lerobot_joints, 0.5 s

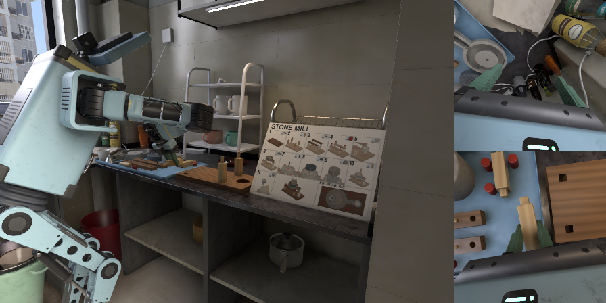R joints 110 35 -101 130 -135 86 86, 450 -112 60, 49 1 -87, 21 -97 10, 27. L joints 131 89 -79 110 82 -92 -20, 462 529 280, 39 14 -91, 57 74 36, 110. Torso joints 372. Base. Camera -278 -1169 363, 71 68 -19, 70 -72 1
{"right_j1.pos": 110.2, "right_j2.pos": 35.0, "right_j3.pos": -101.1, "right_j4.pos": 129.8, "right_j5.pos": -135.5, "right_j6.pos": 85.9, "right_j7.pos": 86.1, "right_grip.pos": 25, "left_j1.pos": 130.6, "left_j2.pos": 88.7, "left_j3.pos": -78.7, "left_j4.pos": 110.1, "left_j5.pos": 81.9, "left_j6.pos": -92.0, "left_j7.pos": -20.2, "left_grip.pos": 100, "t1.pos": 372.3, "forward.pos": 0.0, "left.pos": 0.0, "turn_left.pos": 0.0}

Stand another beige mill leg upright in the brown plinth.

{"right_j1.pos": 116.4, "right_j2.pos": 29.4, "right_j3.pos": -103.6, "right_j4.pos": 126.1, "right_j5.pos": -124.8, "right_j6.pos": 93.8, "right_j7.pos": 70.2, "right_grip.pos": 0, "left_j1.pos": 130.6, "left_j2.pos": 88.7, "left_j3.pos": -78.7, "left_j4.pos": 110.1, "left_j5.pos": 81.9, "left_j6.pos": -92.0, "left_j7.pos": -20.2, "left_grip.pos": 100, "t1.pos": 372.5, "forward.pos": 0.0, "left.pos": 0.0, "turn_left.pos": 0.0}
